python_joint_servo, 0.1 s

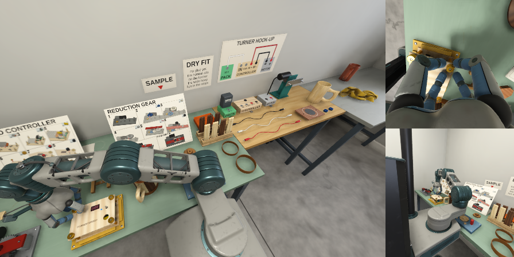R joints 0 -77 57 45 0 79 105, 343 513 81, 0 -1 -100, 88 -47 0, 30, tips 0 -24 158, 24 0 158, 0 24 158, -24 0 158. Torso joints 585. Base. Camera 15 133 709, 65 -26 -71, -37 -93 0
arm.servo_j([-0.008, -1.339, 0.987, 0.777, 0.005, 1.384, 1.834])
arm.gripper.move(0.030)
arm.move_thumb(0.000, -0.024, 0.158)
arm.move_index(0.024, 0.000, 0.158)
arm.move_middle(0.000, 0.024, 0.158)
arm.move_ring(-0.024, 0.000, 0.158)
torso.move(0.585)
base.move(0.000, 0.000, 0.000)

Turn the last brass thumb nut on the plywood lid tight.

arm.servo_j([0.023, -1.374, 1.025, 0.742, 0.019, 1.379, 1.347])
arm.gripper.move(0.029)
arm.move_thumb(0.000, -0.025, 0.158)
arm.move_middle(0.000, 0.025, 0.158)
torso.move(0.596)
